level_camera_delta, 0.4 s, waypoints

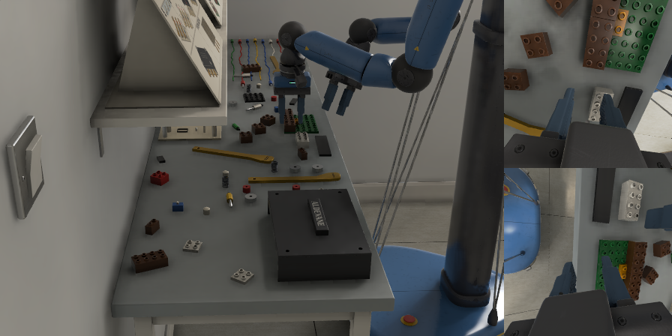R 224 667 1823, -34 90 -26, -87 -41 -27, 38. L 101 664 1743, 0 100 1, 100 0 2, 38. Base. Camera 1505, 0 42 91, 100 1 0

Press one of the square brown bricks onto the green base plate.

R367503481520500474500 L504504344499502499500 B500500500
